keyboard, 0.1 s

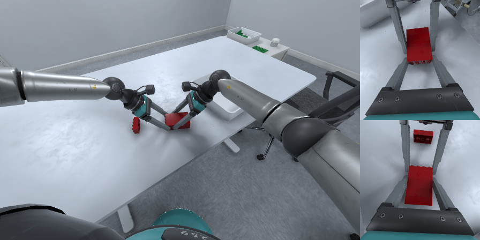R -20 429 357, -65 75 -9, -13 0 99, 63. L -57 431 352, 64 77 7, 12 0 -99, 63. Camera 454, 0 77 64, 100 0 0

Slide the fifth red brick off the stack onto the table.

R> x11 L> a5 r1 x11
